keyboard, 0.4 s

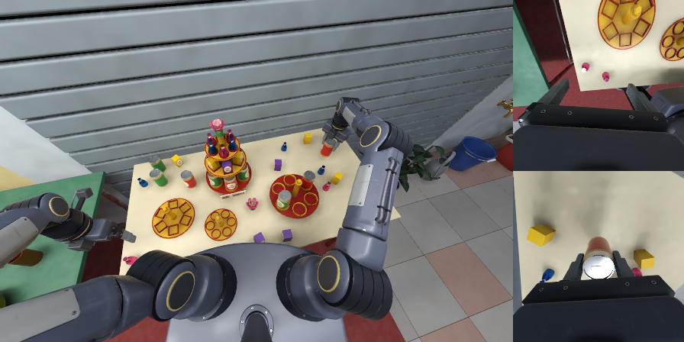R 360 674 606, 0 100 0, 65 0 -76, 53. L -439 573 132, 0 100 0, 100 0 7, 110. Base. Head 0 56. Camera 795, 0 83 56, 100 0 0

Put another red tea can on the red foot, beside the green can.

R> a23 r32 s18 q1 x5
